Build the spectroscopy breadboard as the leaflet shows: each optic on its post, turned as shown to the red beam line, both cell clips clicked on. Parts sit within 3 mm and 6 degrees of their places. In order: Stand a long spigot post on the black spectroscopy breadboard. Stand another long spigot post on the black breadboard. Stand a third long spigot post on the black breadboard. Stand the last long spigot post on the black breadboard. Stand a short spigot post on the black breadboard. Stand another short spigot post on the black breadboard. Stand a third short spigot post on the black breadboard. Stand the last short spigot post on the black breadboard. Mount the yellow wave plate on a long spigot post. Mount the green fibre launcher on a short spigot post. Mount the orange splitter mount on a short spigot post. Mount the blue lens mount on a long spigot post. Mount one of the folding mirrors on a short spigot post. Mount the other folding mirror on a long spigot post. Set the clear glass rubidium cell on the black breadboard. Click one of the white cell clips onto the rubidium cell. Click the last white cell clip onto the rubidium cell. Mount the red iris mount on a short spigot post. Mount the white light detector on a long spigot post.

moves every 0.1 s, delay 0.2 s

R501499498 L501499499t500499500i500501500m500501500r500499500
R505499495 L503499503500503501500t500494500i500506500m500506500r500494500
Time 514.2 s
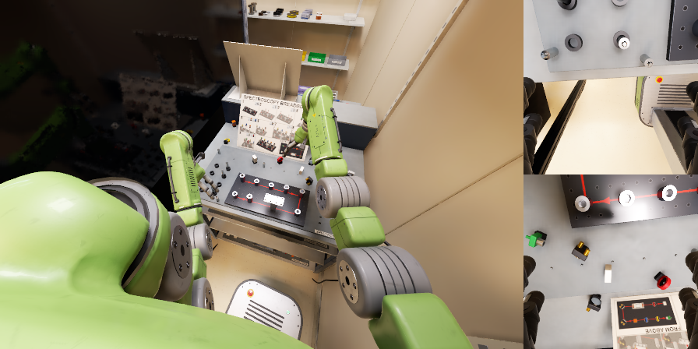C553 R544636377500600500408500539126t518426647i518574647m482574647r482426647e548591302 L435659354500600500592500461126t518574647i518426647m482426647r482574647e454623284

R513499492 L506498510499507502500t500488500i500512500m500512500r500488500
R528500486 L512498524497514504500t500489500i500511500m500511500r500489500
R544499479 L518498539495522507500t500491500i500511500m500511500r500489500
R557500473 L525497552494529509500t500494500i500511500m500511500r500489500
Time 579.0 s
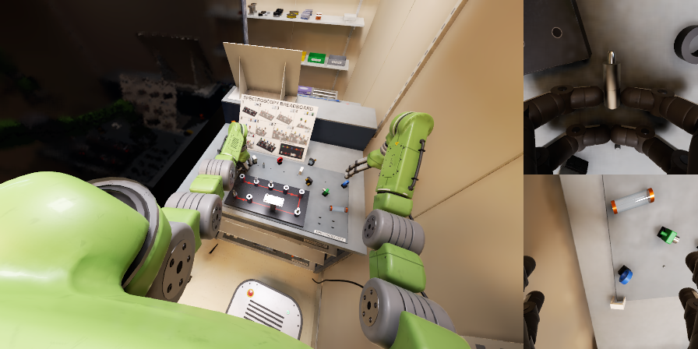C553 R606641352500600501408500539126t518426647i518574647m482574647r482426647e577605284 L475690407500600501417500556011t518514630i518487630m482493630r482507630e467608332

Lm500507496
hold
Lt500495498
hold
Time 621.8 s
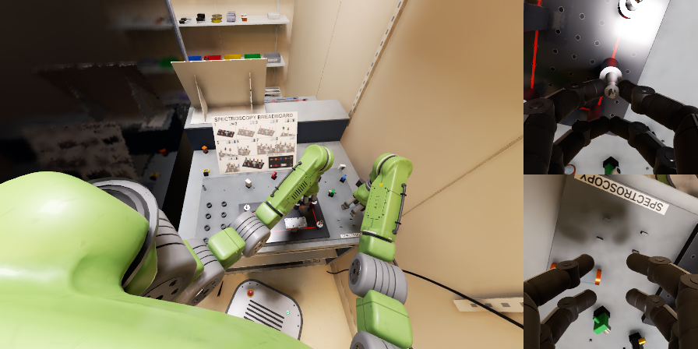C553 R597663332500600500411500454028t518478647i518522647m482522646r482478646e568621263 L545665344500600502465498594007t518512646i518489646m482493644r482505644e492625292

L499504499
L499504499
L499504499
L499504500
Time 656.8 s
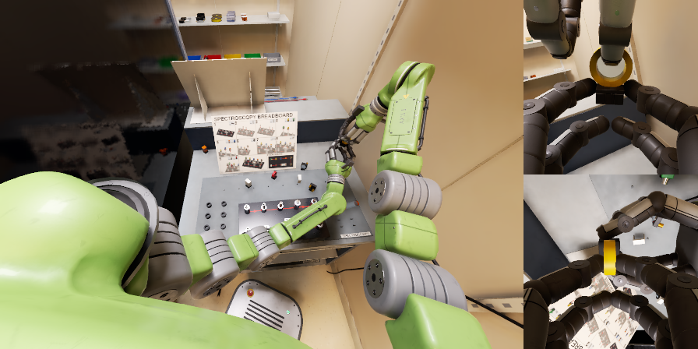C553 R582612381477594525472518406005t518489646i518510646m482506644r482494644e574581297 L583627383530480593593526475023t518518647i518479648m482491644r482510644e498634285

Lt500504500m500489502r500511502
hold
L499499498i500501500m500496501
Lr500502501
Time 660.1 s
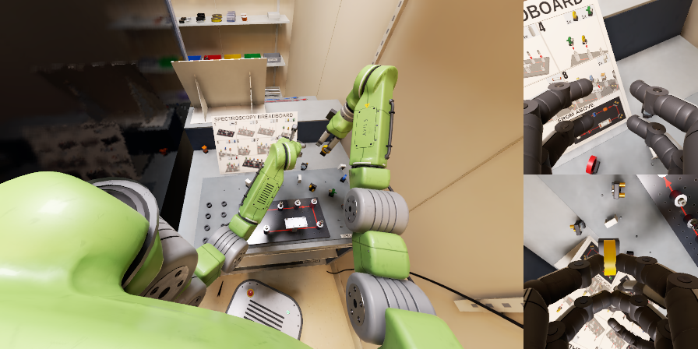C553 R554613369485597518436504423005t518489646i518510646m482506645r482494645e557588289 L525629390525562574592508463032t518524647i518476647m482477647r482524647e475630287

R442512472490525499500 L420496506471496507500
R443527472490525499500 L421508501472495507500
R443541472491524498500 L423522497472494508500
R444555471492524498500 L426541492472494508500
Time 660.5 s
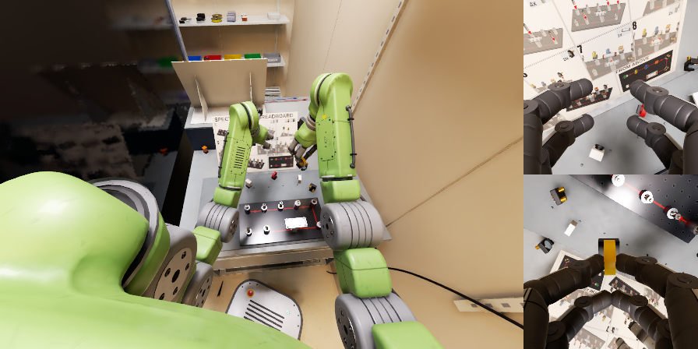C553 R530619358491599510413497450005t518489646i518510646m482506645r482494645e544592283 L492629393516588545594501465032t518524647i518476647m482477647r482524647e469616301

R447561472493523497500 L430554490473495509500
R456561476494520498500 L442560489477496508500
R468554482496515498500 L457556491482496507500
R482539488498509499500 L475543494489497505500
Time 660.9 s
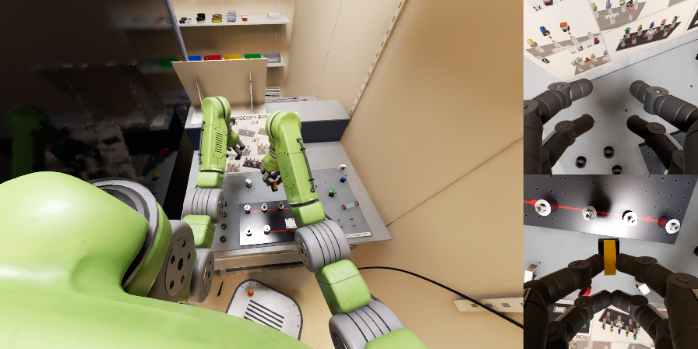C553 R509643347497600502402497481005t518489646i518510646m482506645r482494645e533610278 L463650389505599510596498472032t518524647i518476647m482477647r482524647e461611309

R493524493 L489527496495499503500
R499510497 L498512497
hold
Re503482495 L501499498
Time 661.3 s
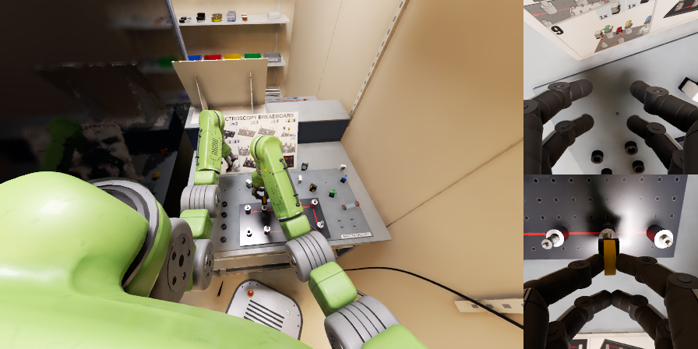C553 R504656344498600500401498489005t518489646i518510646m482506645r482494645e531619275 L456663387501600499597499474032t518524647i518476647m482477647r482524647e459613310

hold
hold
L500499499
hold
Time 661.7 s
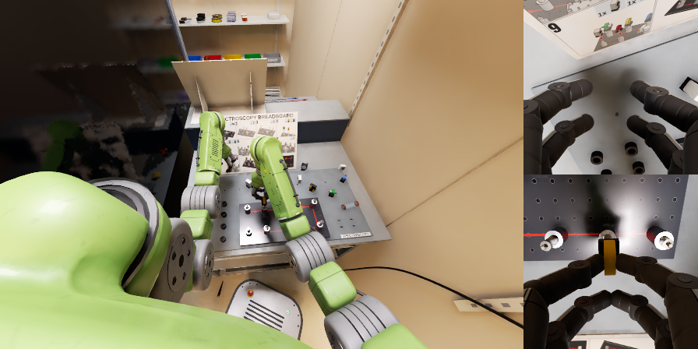C553 R503656344498600500401498489005t518489646i518510646m482506645r482494645e531619276 L456663387501600500597499474032t518524647i518476647m482477647r482524647e459613311

R502498498 L502499498
hold
R502499498
hold
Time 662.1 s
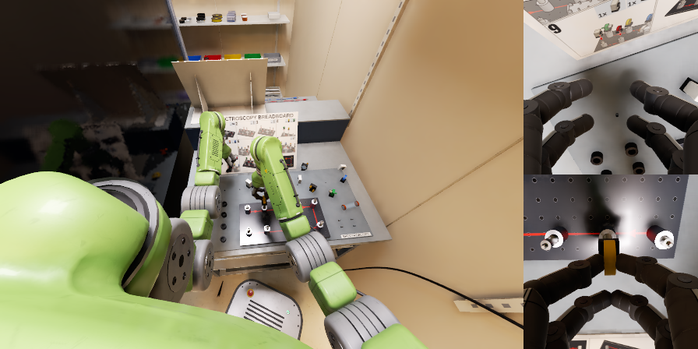C553 R504655344498600500401498489005t518489646i518510646m482506645r482494645e531619276 L456663387500600500597500474032t518524647i518476647m482477647r482524647e459613310

hold
R501500499500501500500
R501502499500503500500
R502503498
R501503498
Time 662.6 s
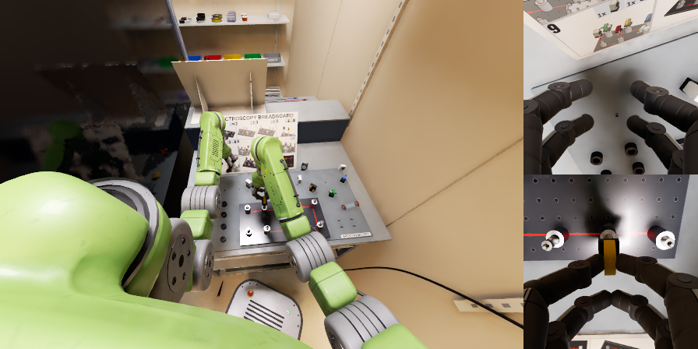C553 R504656344498600500401498490005t518489646i518510646m482506645r482494645e531619276 L456663387500600500597500474032t518524647i518476647m482477647r482524647e459613310

R501504498e501499499
R500504499
R501503499
R501504498
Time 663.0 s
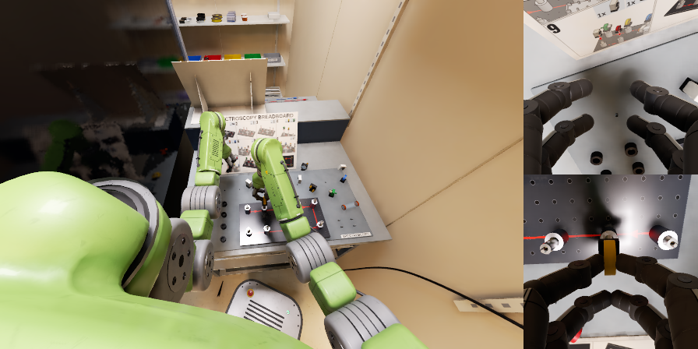C553 R504658344498600500400498492005t518489646i518510646m482506645r482494645e532620275 L456664387500600500597500474032t518524647i518476647m482477647r482524647e459614310

hold
hold
hold
hold
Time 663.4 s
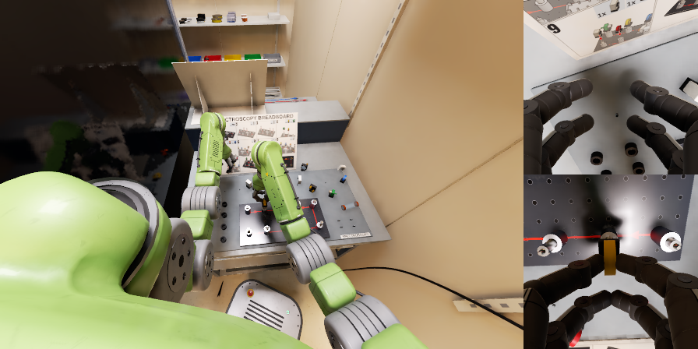C553 R504660344498600500400498492005t518489646i518510646m482506645r482494645e532621275 L456664387500600500597500474032t518524647i518476647m482477647r482524647e459614310

hold
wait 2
Rt500504498i500495498m500496498r500504498 L493498495500495500500
Rt500499500i500499500m500499500r500501500 L483498490500488500500
Ri500501500m500501500r500499500 L467499484500478500500
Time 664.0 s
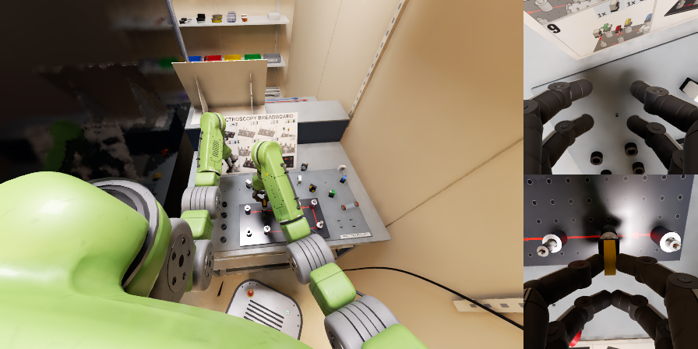C553 R504660344498600500400498492006t518489646i518511646m482506645r482494645e532621275 L455664386500600500597500476032t518524647i518476647m482477647r482524647e458614310

Rt500499500i500502500m500502500r500498500 L453499479500470501500
Rt500498500i500502500m500502500r500498500 L446499476500465501500
R500497498t500497500i500503500m500503500r500497500 L448499477500466500500
R501489498t500491500i500508500m500511501r500489501 L461499483500474500500
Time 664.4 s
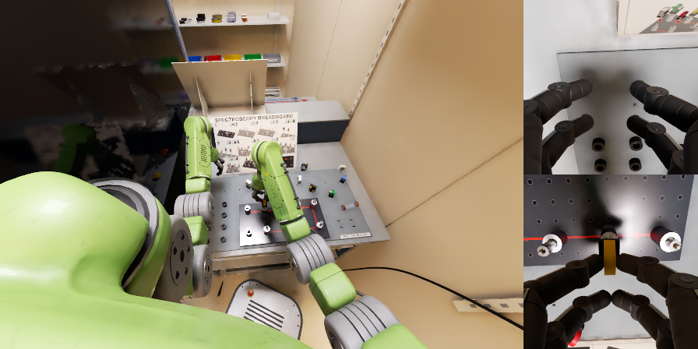C553 R504660344498600500400498492010t518487646i518513646m482508645r482492645e532621275 L438664379500600500599500516032t518524647i518476647m482477647r482524647e452617304

R503482499500501500500t500486500i500514500m500517501r500483501 L476499489499483501500
R510484501500506500500t500490500m500515501r500485501 L489499495499492501500
R521491504500513500500m500510501r500490501
R540496508499525500500
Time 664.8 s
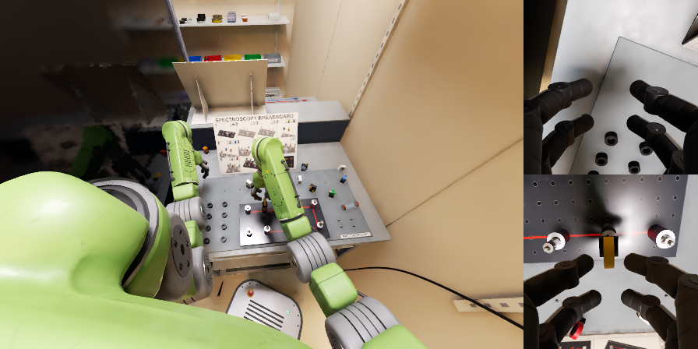C553 R506655344498600500400498495034t518474646i518524646m482522646r482478646e533619276 L426664374500600500591500542032t518524647i518476647m482477647r482524647e448618302

R556498511499536500500
R568499513499545499500
R574500513499549499500t500499501m500501500r500499500
R575499512499550499500
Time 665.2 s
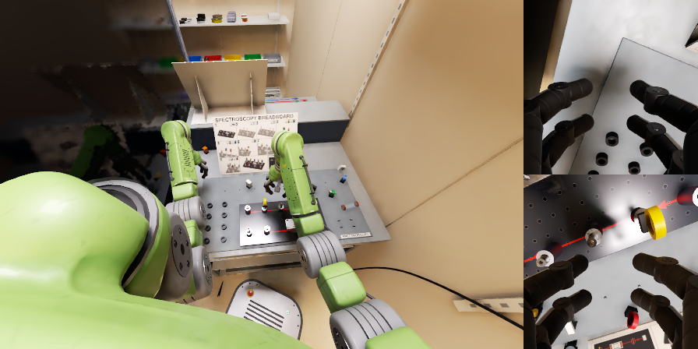C553 R527654349498600500409498542038t518473646i518527646m482527647r482473647e541619278 L426664375500600500591500542032t518524647i518476647m482477647r482524647e448618302

R574499511500550499500
R572499510500550499500
R572500510500550499500
R570506509500550499500
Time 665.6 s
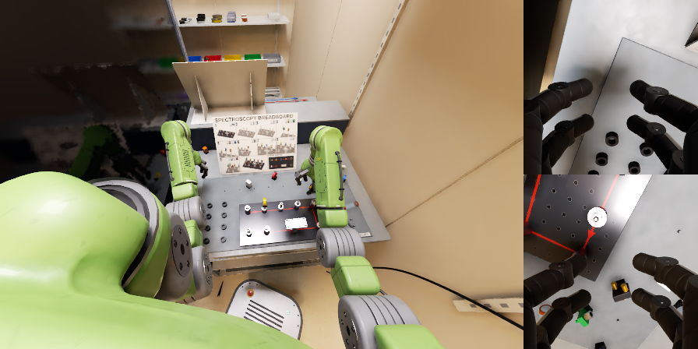C553 R557654354498600500460500592039t518472647i518527646m482527647r482473647e554619282 L425664374500600500591500542032t518524647i518476647m482477647r482524647e448618302

R566515508500548498500
R556530507500541498500
R543540506501532499500
R525537503502519499500
